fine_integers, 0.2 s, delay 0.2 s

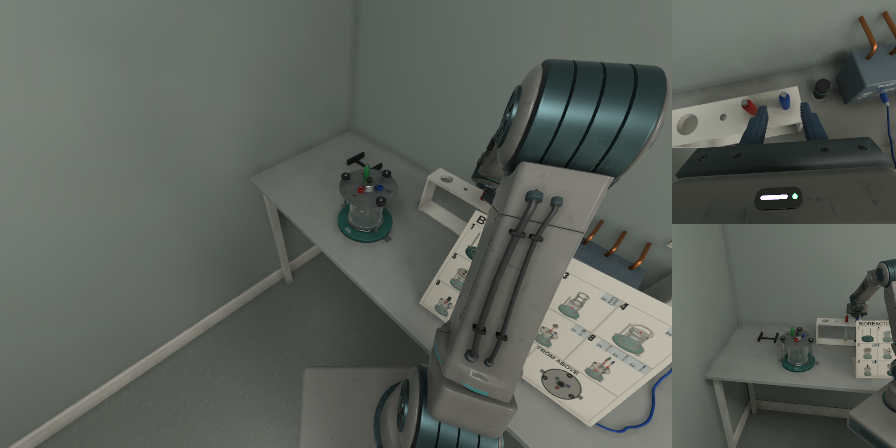R 564 -306 224, 41 -58 -70, -82 -57 -1, 43. Base. Camera 2 151 734, 67 0 -74, 1 -100 0
56407,-30597,22357,23132,-12133,9729,4272,0,0,0

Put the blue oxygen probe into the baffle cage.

58568,-33681,18754,23131,-12129,9740,4272,3,0,-2
